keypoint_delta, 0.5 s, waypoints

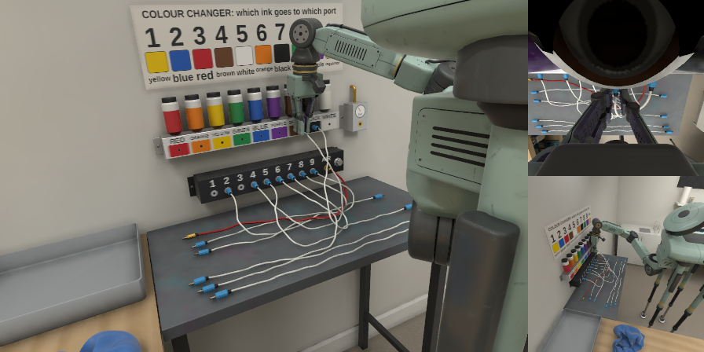R 97 173 887, -6 99 14, 92 0 40, 12. Base. Camera 416, -3 33 94, 100 8 0

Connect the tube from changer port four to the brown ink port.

R497500506509500509487500499 B500500500
